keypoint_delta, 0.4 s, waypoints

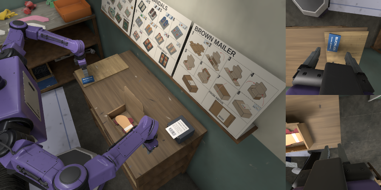R 11 892 381, 0 100 0, 60 0 -80, 29. L -417 951 981, 0 100 0, -37 0 93, 82. Base. Camera 1884, -1 78 62, 100 1 0

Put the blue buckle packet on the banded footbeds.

R500500500 L496588500499499503499501503 B500500500
